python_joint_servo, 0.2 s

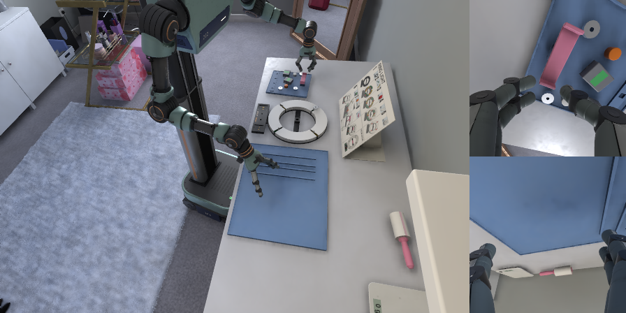R joints -13 10 101 9 -54 -88, 470 -290 137, 55 0 -83, 0 100 0, 126, tips 0 -75 146, 12 74 147, -12 74 147. L joints -7 44 72 47 -71 18, 350 546 95, -1 0 -100, -86 -51 1, 30, tips 0 24 146, 12 -23 147, -12 -23 147. Torso joints 880. Base. Camera 736 -923 1121, -35 54 -77, 89 46 -8
right.servo_j([-0.234, 0.183, 1.765, 0.153, -0.942, -1.529])
right.gripper.move(0.126)
right.move_thumb(0.000, -0.075, 0.146)
right.move_index(0.012, 0.074, 0.147)
right.move_middle(-0.012, 0.074, 0.147)
left.servo_j([-0.121, 0.762, 1.260, 0.814, -1.235, 0.310])
left.gripper.move(0.030)
left.move_thumb(0.000, 0.024, 0.146)
left.move_index(0.012, -0.023, 0.147)
left.move_middle(-0.012, -0.023, 0.147)
torso.move(0.880)
base.move(0.000, 0.000, 0.000)

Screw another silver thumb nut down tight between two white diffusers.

left.servo_j([-0.154, 0.817, 1.189, 0.897, -1.166, 0.630])
